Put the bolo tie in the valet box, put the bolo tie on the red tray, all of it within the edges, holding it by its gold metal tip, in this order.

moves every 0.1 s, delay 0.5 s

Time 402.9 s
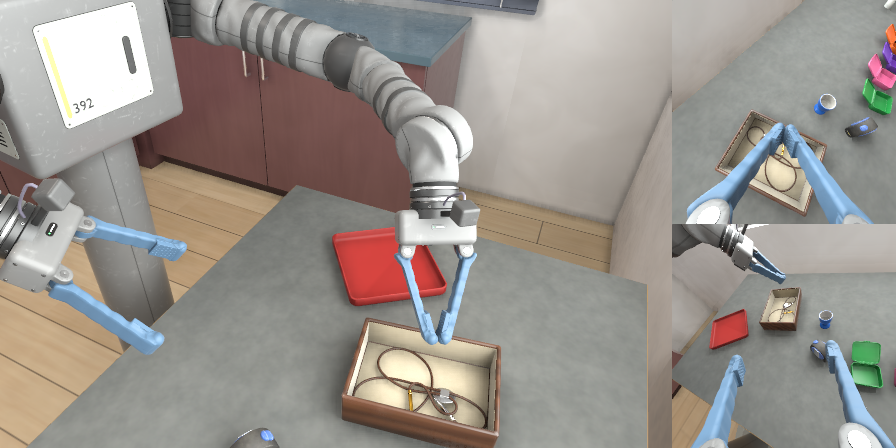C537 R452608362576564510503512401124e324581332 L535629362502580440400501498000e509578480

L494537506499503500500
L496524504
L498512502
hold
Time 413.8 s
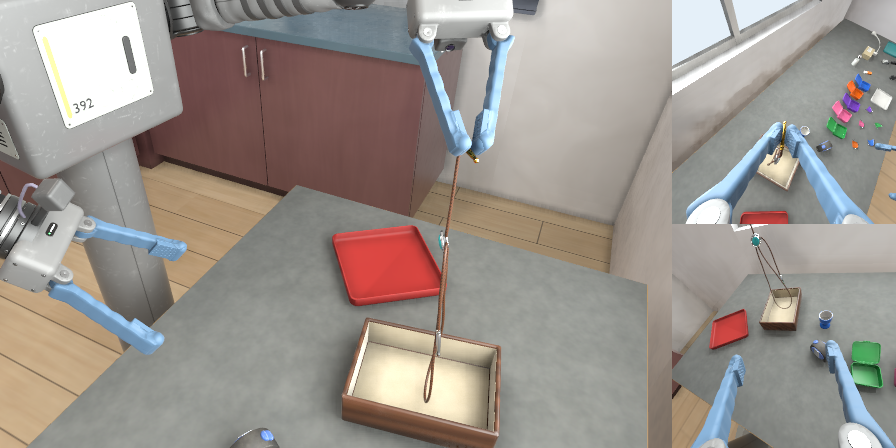C537 R452608362576564510503512401124e324581332 L536557366507573432400501491004e510543484

L495485557500496496500
L494492563501496496500
L494496568501496496500
L493500570502497496500
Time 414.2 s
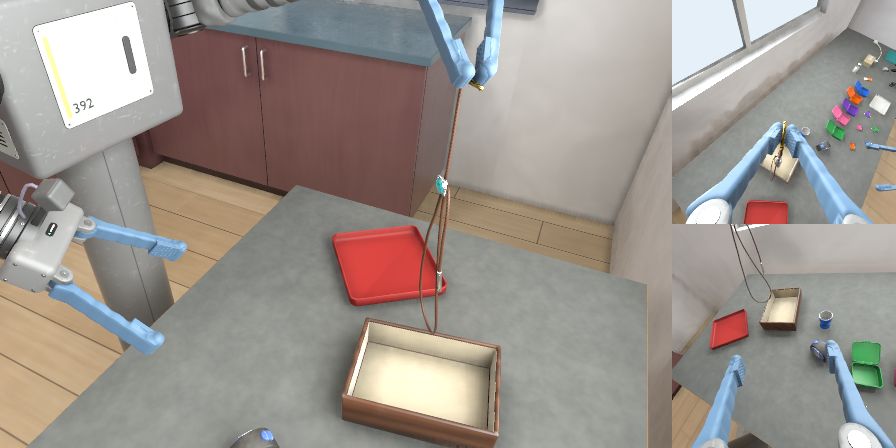C537 R452608362576564510503512401124e324581332 L536542377513571431401504486004e510534494

L493501570502497496500
L493505567502497497500
L494509562501497497500
L495516555501497498500
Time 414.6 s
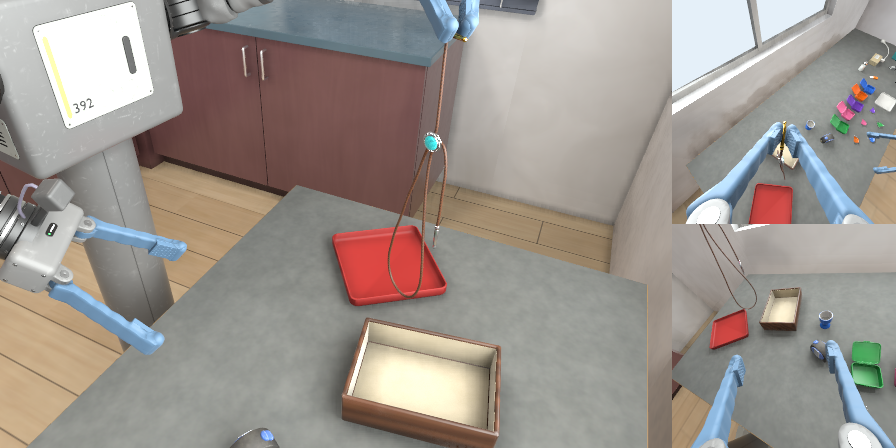C537 R452608362576564510504512401124e324581332 L534538394519570431402509482004e512533508

L495522548501497498500
L496529540502497499500
L497535533
L498542526501498500500
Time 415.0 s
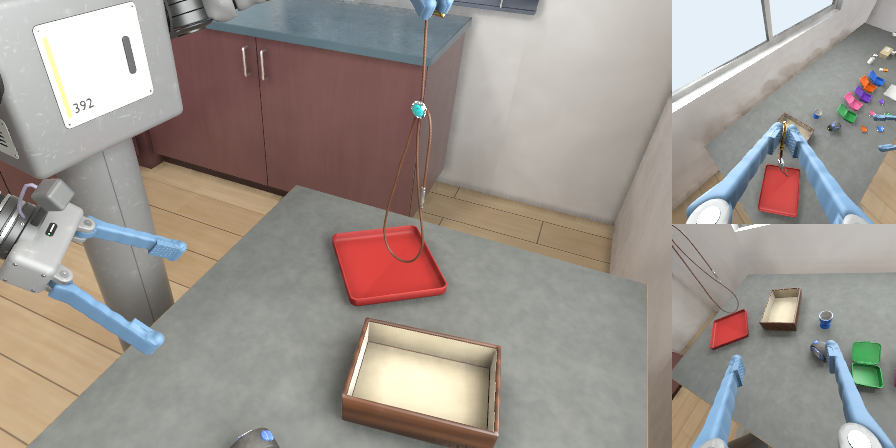C537 R452608362576564510504512401124e323581332 L532539416525570433403514478004e512535529

L498547519501499500500
L499553512501499500500
L499557505502499501500
L500561502
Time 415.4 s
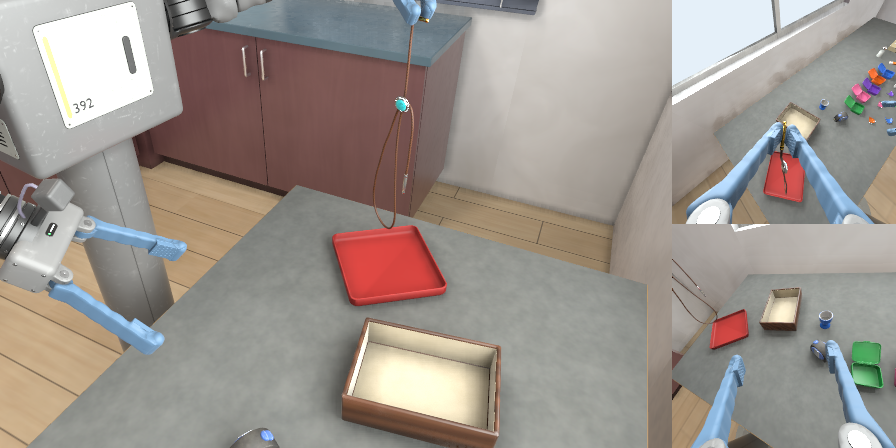C537 R452608362576564510504512401124e324581332 L530547433530569434405517474004e509542549

L499562500502500502500
L500562501
L499561500502500501500
L499560500502500501500
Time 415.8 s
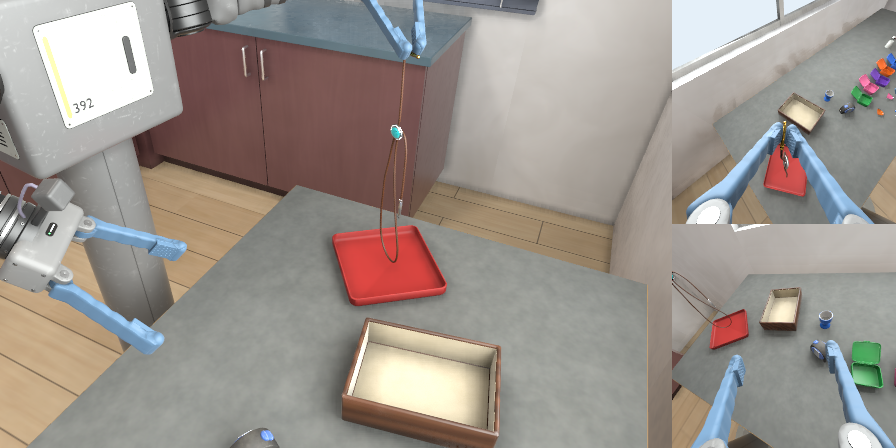C537 R452608362576564510503512401124e324581332 L530561438531570435405517473004e507548556

L500559500502500501500
L500559500502500501500
L500560500502500501500
L499559500502500501500
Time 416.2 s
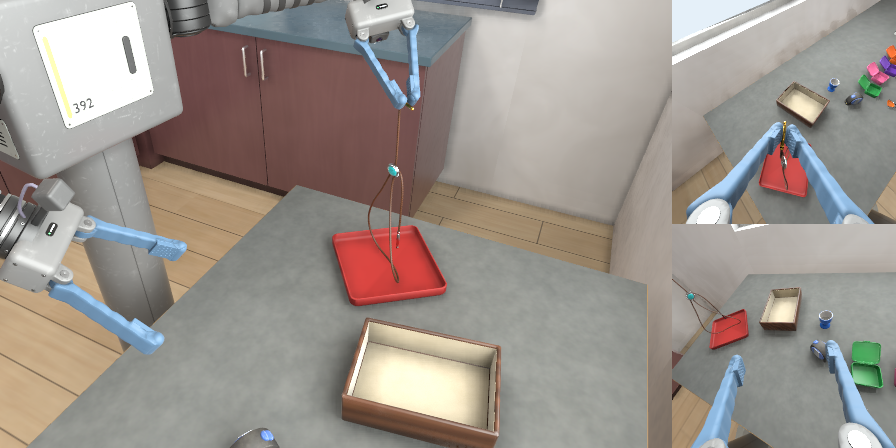C537 R452608362576564510503512401124e324581332 L530581438530572437405516473004e506556559

L499559500
L499558500502500501500
L500558500e499518498
L500557500e499518497
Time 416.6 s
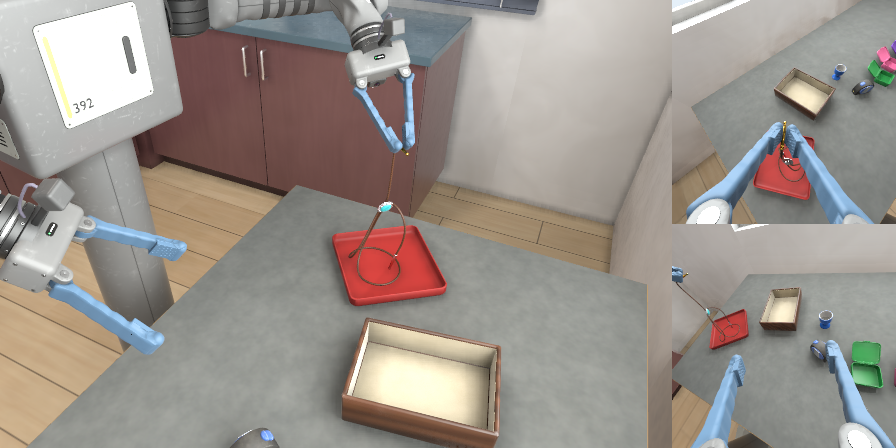C537 R452608362576564510503512401124e324581332 L530601438529573439405516473004e506563560

L500556501501500501500e499518496
L499554501e499520496
L499552500e499520495
L499549500
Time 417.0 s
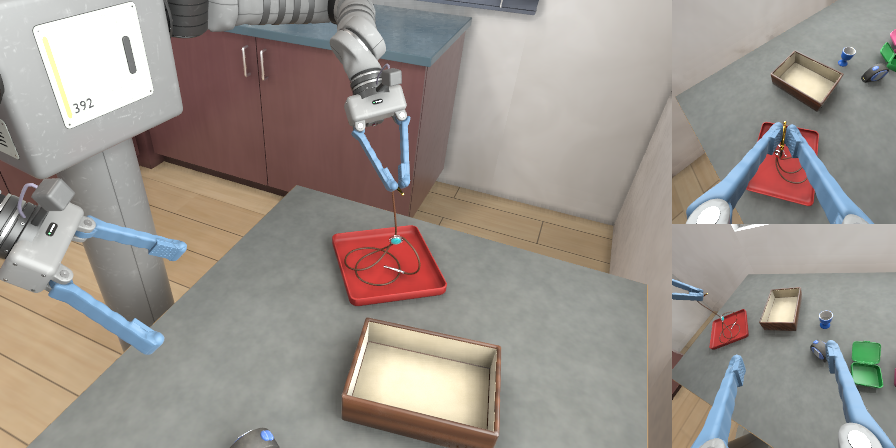C537 R452608362576564510503512401124e324581332 L530620438528575440405515474004e505570560

L499548500
L500546500
L499543500
L500531501
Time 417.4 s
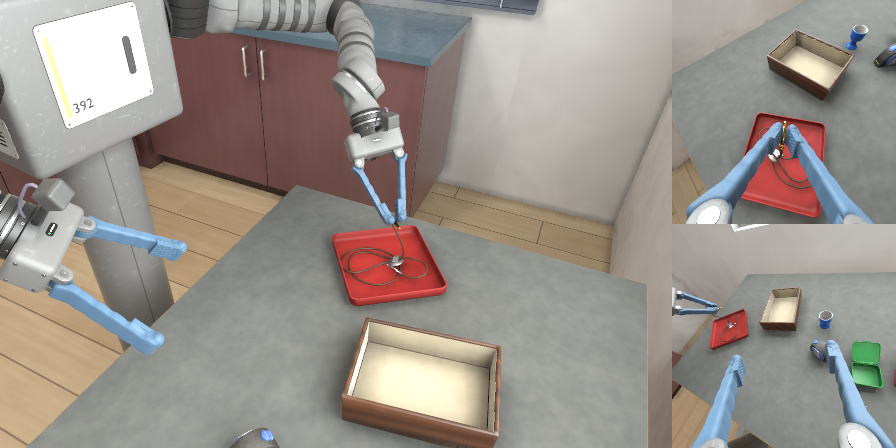C537 R452608362576564510503512401124e324581332 L530638438527576441404514474004e505576559

hold
hold
hold
hold
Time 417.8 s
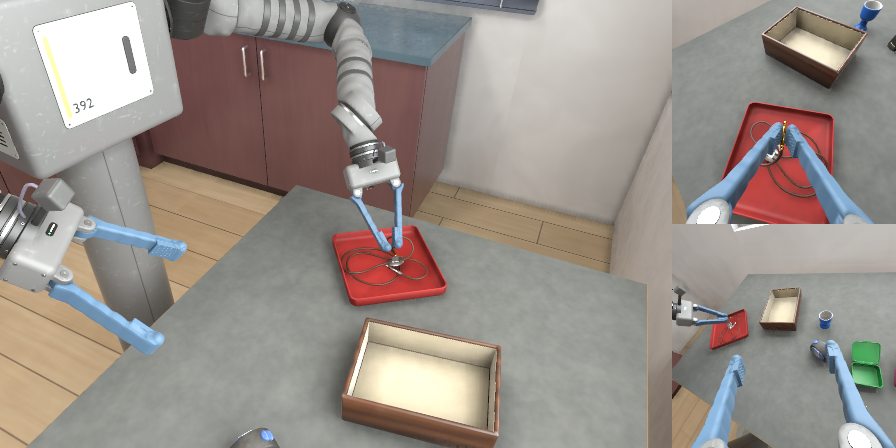C537 R452608362576564510503512401124e324581332 L530654438527576441404514474004e505583557

hold
hold
hold
hold
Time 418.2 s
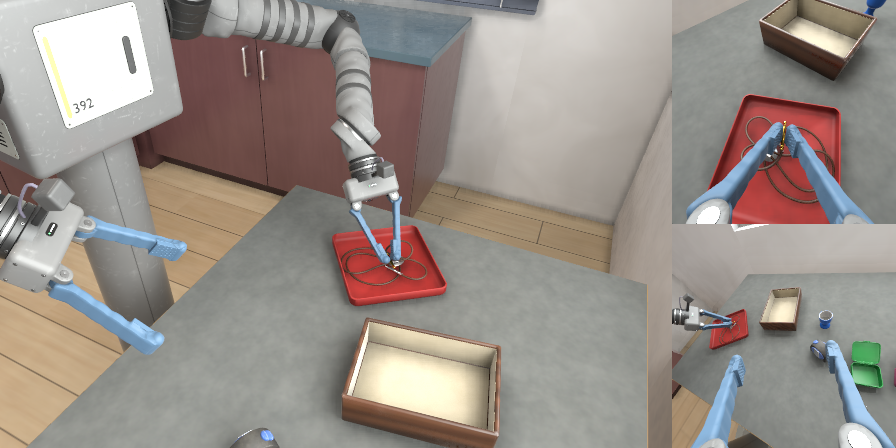C537 R452608362576564510503512401124e324581332 L530660438527576441404514474004e504587556

hold
L499505499
L499509498
L498513497
L499513497500499500518
L499510498
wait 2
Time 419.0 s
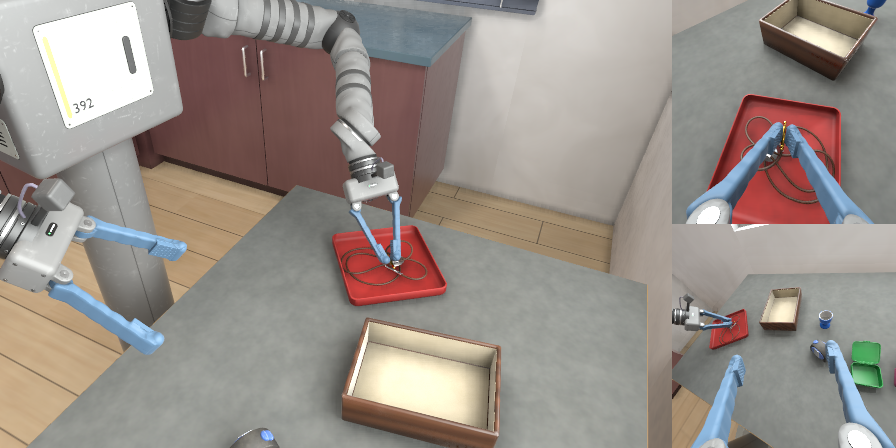C537 R452608362576564510503512401124e324581332 L530661438527576441404514474004e504587556

hold
hold
L500498500
L499488501
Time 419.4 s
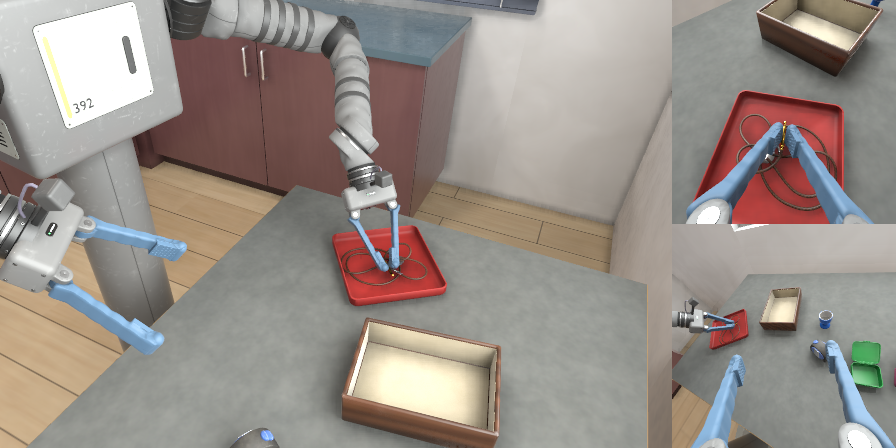C537 R452608362576564510503512401124e324581332 L529665437528576441405514474004e504590555

L498475503500500500514e502484506
L497457507
L495445511501500500540
L493437516501500500540
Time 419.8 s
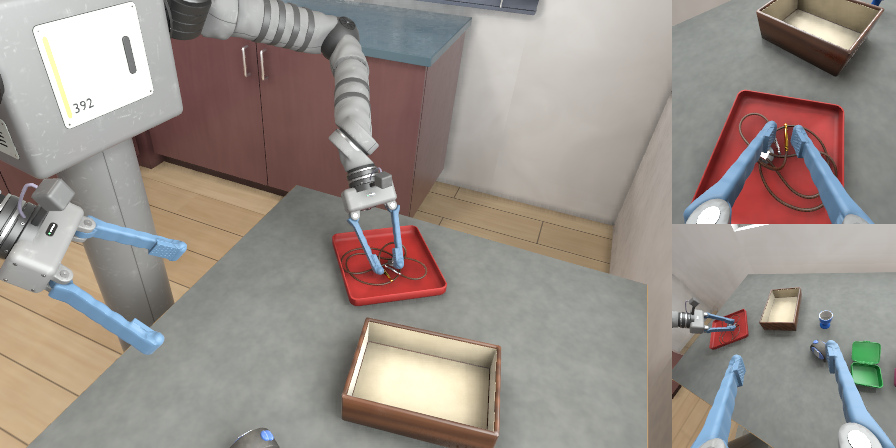C537 R452608362576564510503512401124e324581332 L529665437528576441405514473024e504590554

L491436519501501500540
L491444519500501500530
L492455515
L494472510
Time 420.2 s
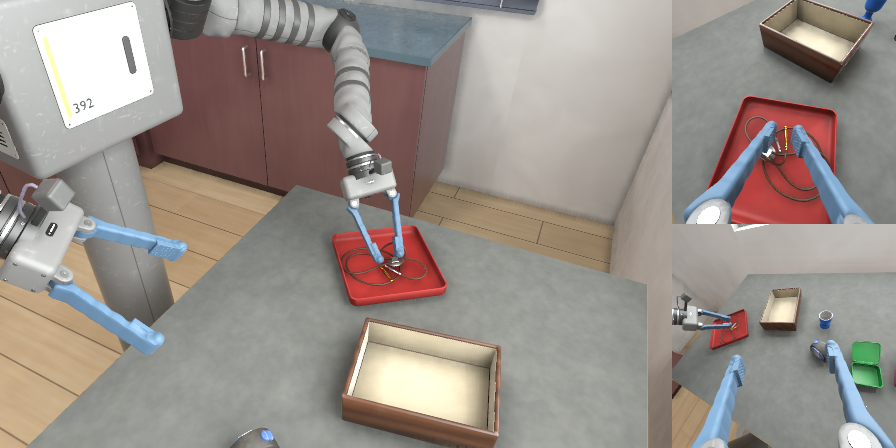C537 R452608362576564510503512401124e324581332 L529656438528576441405515473024e504586556

hold
hold
hold
hold
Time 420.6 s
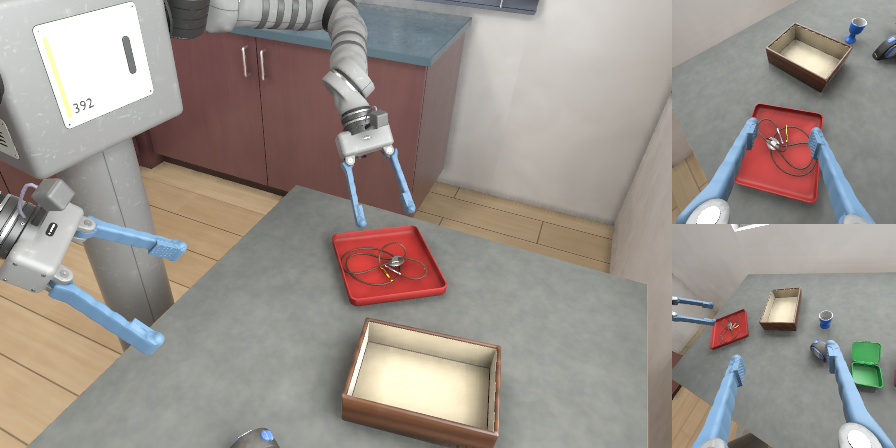C537 R452608362576564510503512401124e324581332 L526634445528576441405515474080e501575565

hold
hold
hold
hold
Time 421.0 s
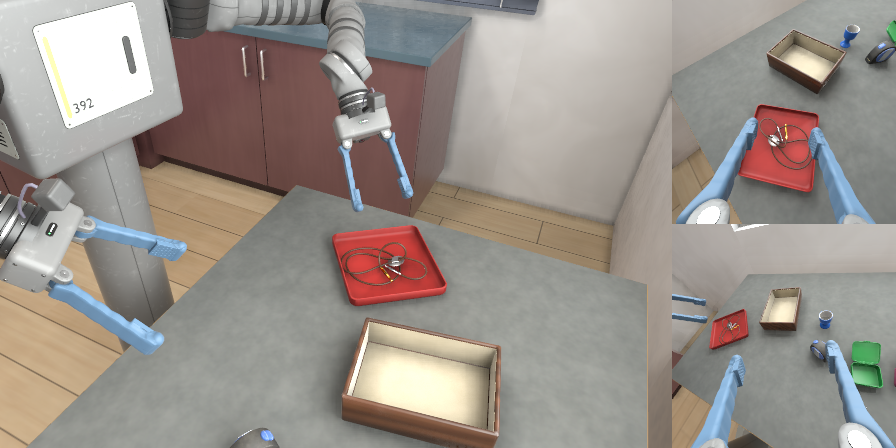C537 R452608362576564510503512401124e324581332 L525631446528576441405515474080e501573567

hold
hold
hold
hold
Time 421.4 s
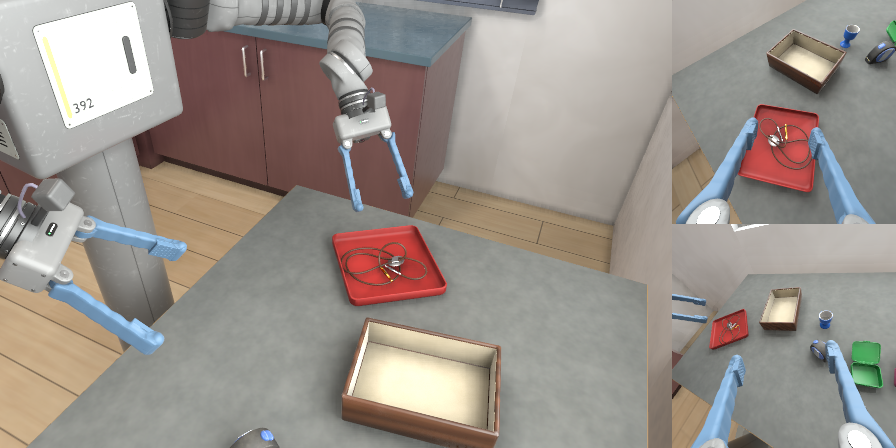C537 R452608362576564510503512401124e324581332 L525631446528576441405515474080e501573567

hold
hold
hold
hold
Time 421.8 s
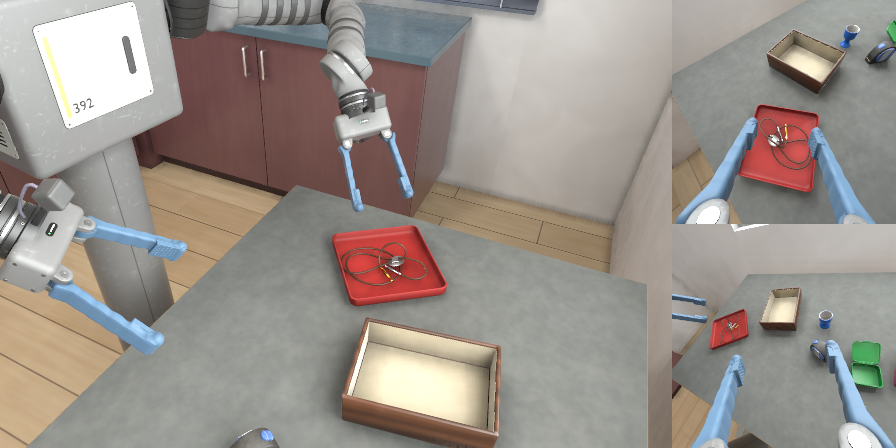C537 R452608362576564510503512401124e324581332 L525631446528576441405515474080e501573567

done
